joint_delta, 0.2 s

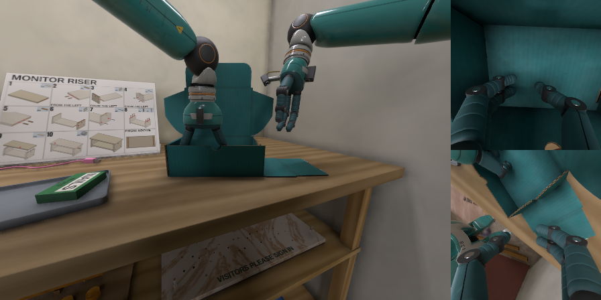R joints 107 57 -60 74 112 -104 83, 542 -157 122, -29 26 -92, 74 -55 -39, 42, tips 0 -34 146, 12 25 147, -12 24 147. L joints 137 38 -115 85 -66 61 -30, 557 33 20, 8 2 -100, -6 -100 -2, 29, tips 0 23 145, 12 -23 147, -12 -24 146. Torso joints 380. Base. Head -3 13. Camera 187 -4 136, 97 -5 -23, -5 -100 0

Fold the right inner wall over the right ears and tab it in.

R539492440463525481530487t500509499i500496499m500496499 L493494494499495495503503t500504502i500500500m500502501 B500500500
